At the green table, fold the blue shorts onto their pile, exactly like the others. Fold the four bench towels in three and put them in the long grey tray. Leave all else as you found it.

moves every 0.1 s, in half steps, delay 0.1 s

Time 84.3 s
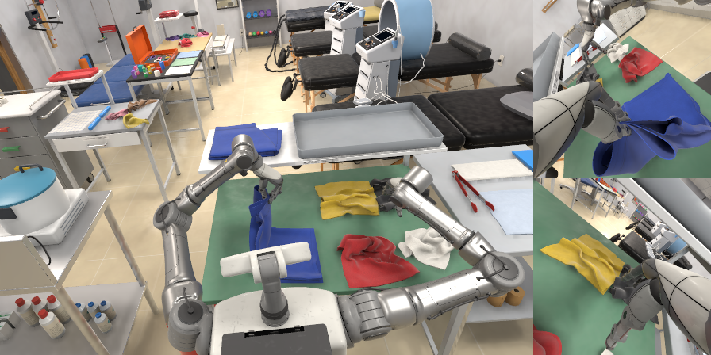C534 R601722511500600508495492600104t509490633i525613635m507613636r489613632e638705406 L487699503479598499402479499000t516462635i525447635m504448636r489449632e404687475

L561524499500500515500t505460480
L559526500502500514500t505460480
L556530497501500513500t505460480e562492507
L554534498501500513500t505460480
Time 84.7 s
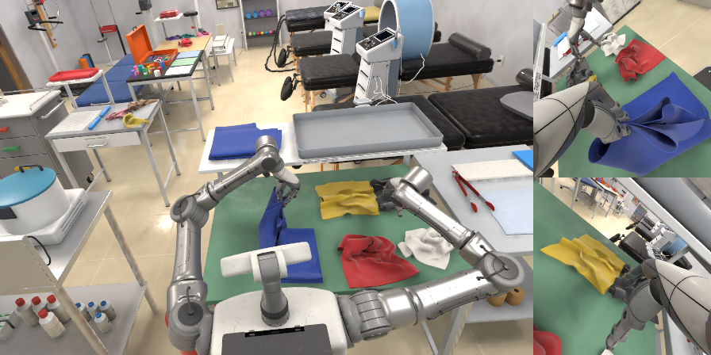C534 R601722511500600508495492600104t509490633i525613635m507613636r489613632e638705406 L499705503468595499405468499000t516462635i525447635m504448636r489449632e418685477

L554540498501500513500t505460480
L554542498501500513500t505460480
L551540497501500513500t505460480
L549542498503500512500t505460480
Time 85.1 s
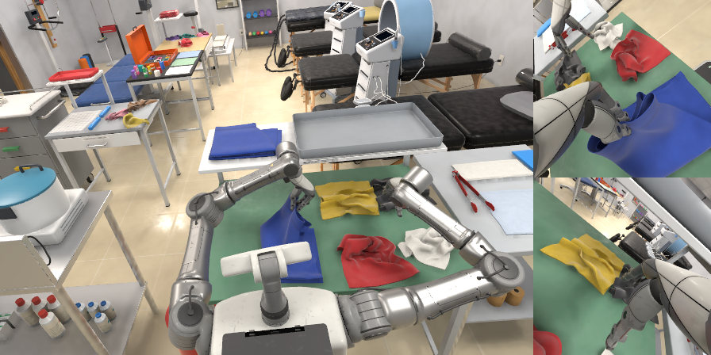C534 R601722511500600508495492600104t509490633i525613635m507613636r489613632e638705406 L511714503458591499409458499000t516462635i525447635m504448636r489449632e431685477

L548544499502500510500t505460480
L548542499501502508500t505460480e558506494
L549542498501502506500t505460480e557488490
L548544499501500506500t505460480e556494488
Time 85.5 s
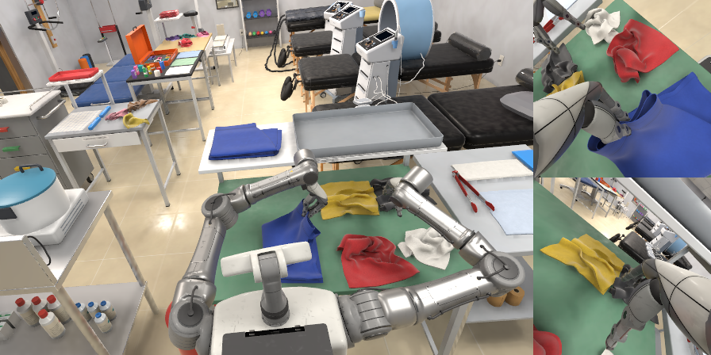C534 R601722511500600508495492600104t509490633i525613635m507613636r489613632e638705406 L521724503452588499412452499000t516462635i525447635m504448636r489449632e444686476

L546546499501500506500t505460480e560510488
L541544499501500506500t505460480
L532534499502500505500t505460480
L523524497t505460480
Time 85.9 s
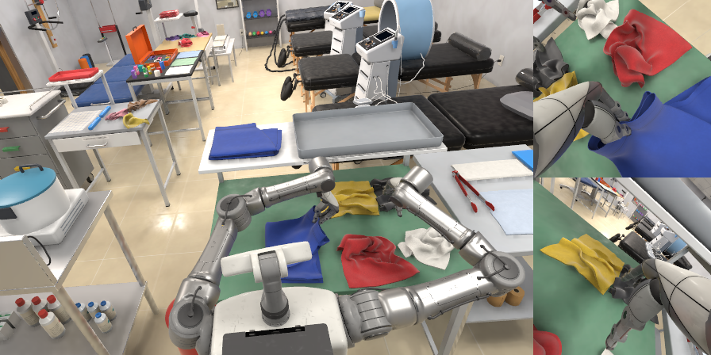C534 R601722511500600508495492600104t509490633i525613635m507613636r489613632e638704406 L530733504447585499415447499000t516462635i525447635m504448636r489449632e455688473

L510510498t505460480
Lt505460480
Lt505460480
Lt505460480
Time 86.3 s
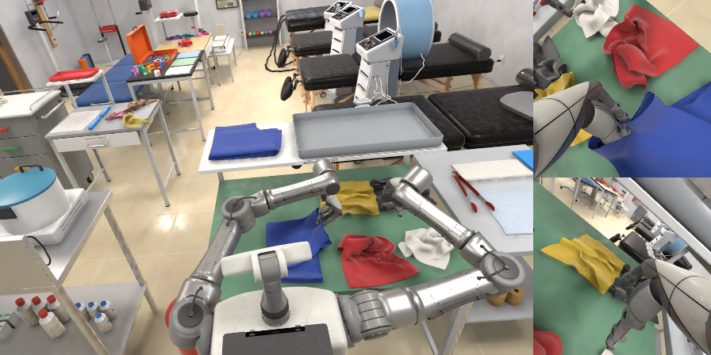C534 R601722511500600508495492600104t509490633i525613635m507613636r489613632e638704406 L531735504447585499415447499000t516462635i525447635m504448636r489449632e456689473

Lt505460480
Lt505460480
Lt505460480
Lt505460480
L499498498t505460480
L503502497t505460480
L507510497t505460480
L512518497t505460480
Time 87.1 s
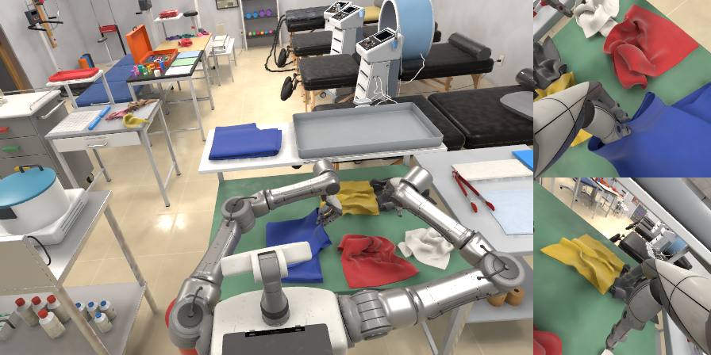C534 R601722511500600508495492600104t509490633i525613635m507613636r489613632e638705406 L532735504447585499415447499000t516462635i525447635m504448636r489449632e457689473

L516522497t505460480
L516526497t505460480
L514528498t505460480
L513528499t505460480
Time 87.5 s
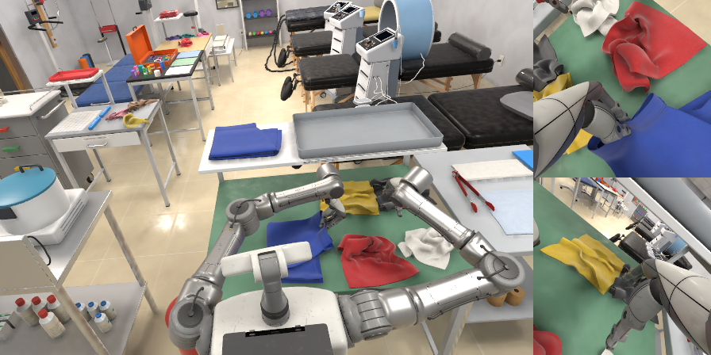C534 R601722511500600508495492600104t509490633i525613635m507613636r489613632e638705406 L535741504447585499415447499000t516462635i525447635m504448636r489449632e461693472

L511526500t505460480
L507522497t505460480
L505516496t505460480
L501506497t505460480
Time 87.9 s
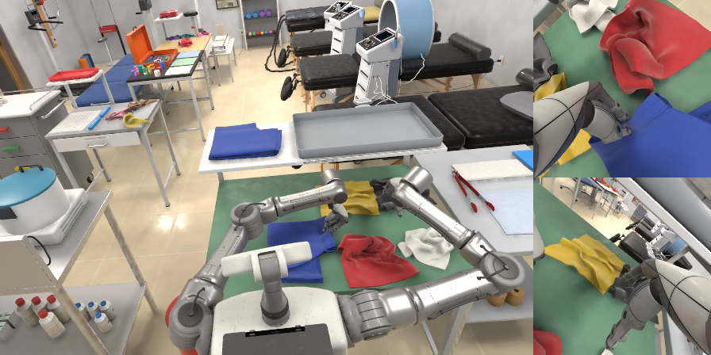C534 R601722511500600508495492600104t509490633i525613635m507613636r489613632e638705406 L538746504447585499415447499000t516462635i525447635m504448636r489449632e463696471

L499500498t505460480
Lt505460480
Lt505460480
Lt505461481i494521490
Lt503472488i496511495m502505496r500495500
Lt500493496i499494500m502491500r500485500
Lt498509499i501483501m502477502r500481500
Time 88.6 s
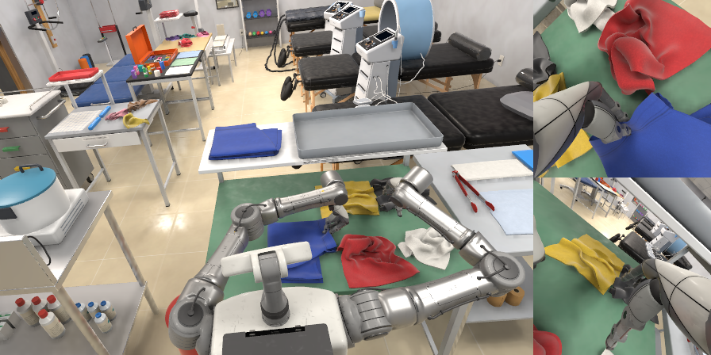C534 R601722511500600508495492600104t509490633i525613635m507613636r489613632e638705406 L538747504447585499415447499000t516462635i524447635m505447635r489446632e463696471

Lt498512499i501481499m501481500r500488500
Lt498514500i500482498m501487498r500491500
Lt499505500i500493499m500497498
Li500499500m500501500
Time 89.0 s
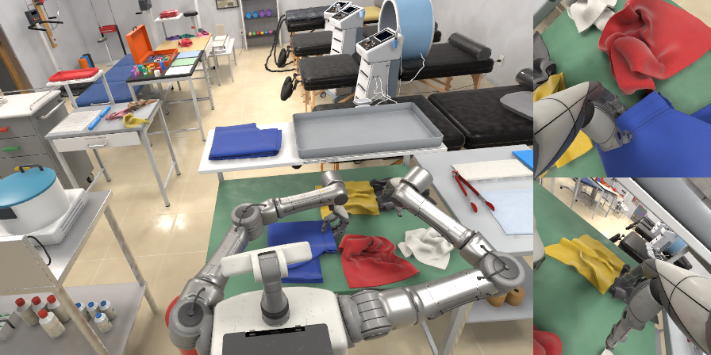C534 R601722511500600508495492600104t509490633i525613635m507613636r489613632e638705406 L538747504447585499415447499032t515473634i525424635m507425635r489428632e463696471

Li500502501m500501501
hold
Li500501500
Li500501500
hold
L499498498
L506496499e518490492
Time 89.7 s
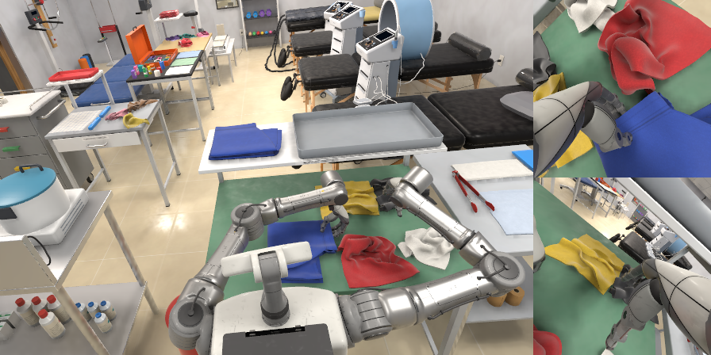C534 R601722511500600508495492600104t509490633i525613635m507613636r489613632e638705406 L538747504447585499415447499031t515473634i525426635m506426635r488426632e464696471

L514492498e529480487
L521484497e540474482
L525480498e544470476
L522474499501500497500e537472479
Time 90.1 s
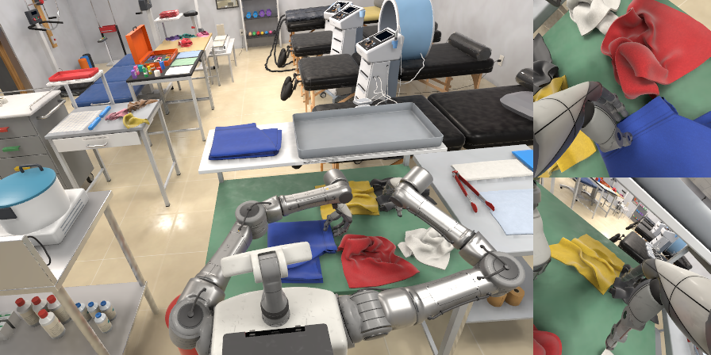C534 R601722511500600508495492600104t509490633i525613635m507613636r489613632e638705406 L543745504447585499415447499031t515473634i525426635m506426636r488426632e470690468

L513472499500498496500e522476486
L505470498500496491500e505470496
L503468497501494488500e489468500
L500464496501494488500e486470502
